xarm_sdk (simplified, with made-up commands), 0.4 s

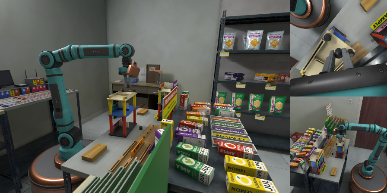R 382 339 280, -1 1 -100, 0 100 1, 20. Base. Camera 1304 -169 458, -79 56 -24, 57 82 1
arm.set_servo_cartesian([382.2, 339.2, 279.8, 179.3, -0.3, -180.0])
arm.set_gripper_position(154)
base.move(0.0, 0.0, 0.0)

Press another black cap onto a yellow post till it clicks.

arm.set_servo_cartesian([434.6, 230.4, 286.0, 179.7, -0.1, -187.2])
arm.set_gripper_position(1)
